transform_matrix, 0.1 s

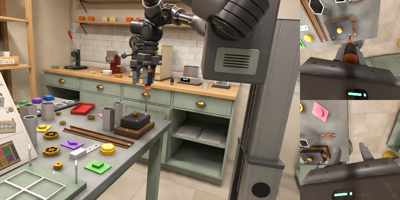R 470 -330 182, 0 0 -100, 0 -100 0, 56. L 356 -108 227, 0 0 -100, -59 -81 0, 29. Base. Camera 161 867 388, 18 -95 -24, -98 -20 7
right matrix: 1.000 -0.002 0.000 0.470 -0.002 -1.000 0.003 -0.330 0.000 -0.003 -1.000 0.182; gripper: 0.056
left matrix: 0.808 -0.589 0.000 0.356 -0.589 -0.808 0.001 -0.108 -0.001 0.000 -1.000 0.227; gripper: 0.029
base: 0.000 0.000 0.000

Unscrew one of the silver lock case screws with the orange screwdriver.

left matrix: 0.413 -0.911 0.000 0.356 -0.911 -0.413 0.001 -0.107 -0.001 0.000 -1.000 0.227; gripper: 0.000
